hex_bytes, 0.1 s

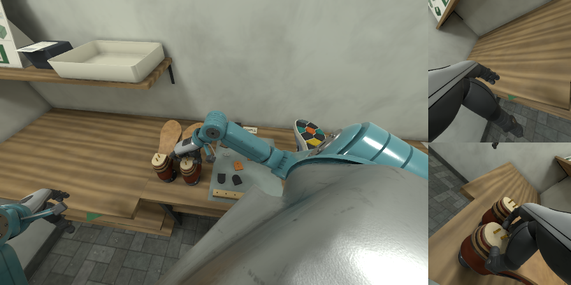R -103 478 308, 0 100 -1, -99 0 15, 27, tips 16 19 107, 17 77 107, 6 45 63. L -426 442 117, 0 100 0, 67 0 -74, 96, tips 15 12 123, 21 -106 124, 4 -106 125. Base. Head -42 49. Camera 628, 0 76 65, 100 0 0

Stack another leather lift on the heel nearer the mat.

8007FF7F6800800800B757E57F38007FF81A801800800800800800800800800800000800800800800800800800800800800800800800800
